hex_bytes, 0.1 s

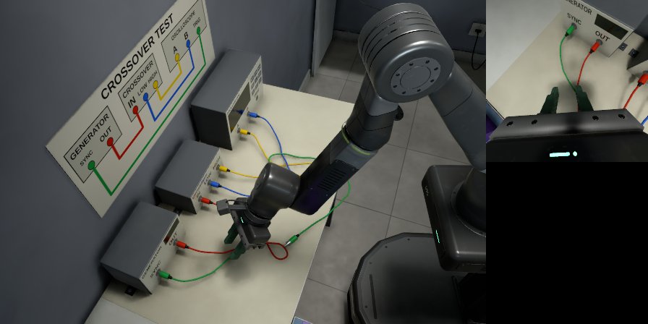R -100 851 392, -49 85 -20, -35 3 94, 33. Camera 938, -7 80 60, 100 9 0

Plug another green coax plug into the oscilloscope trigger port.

7097F17998847EA740B2A
